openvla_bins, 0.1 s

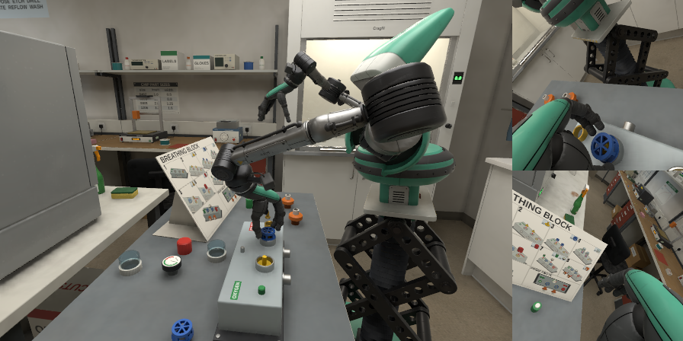R 69 -198 975, -1 96 28, -88 -14 46, 96, tips 15 -12 123, 21 106 124, 4 106 125, -13 107 122, -28 104 102. L 30 150 653, 3 96 28, -72 21 -66, 45, tips 14 -16 124, 24 -77 126, 7 -76 125, -10 -41 59, -22 -41 54. Base. Camera 438, 1 -96 -28

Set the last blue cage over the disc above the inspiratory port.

128 128 128 128 128 128 255 128 128 128 128 128 128 128 128 128 128 128 128 128 128 128 128 127 128 128 128 128 124 128 128 128 128 127 128 128 126 128 128 128 128 128 128 128 128 128 128
